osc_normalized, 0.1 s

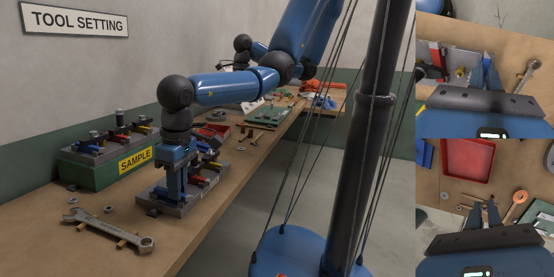R 371 62 153, 3 2 -100, 49 -87 -1, 18. L 283 670 55, 0 0 -100, 0 100 0, 13. Base. Camera -14 1130 375, 41 -85 -33, -90 -44 3

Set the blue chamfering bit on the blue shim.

[0.000, 0.000, 0.000, 0.000, 0.000, 0.000, 0.78, 0.007, -0.001, -0.006, 0.000, 0.000, 0.000, 0.84, 0.000, 0.000, 0.000]
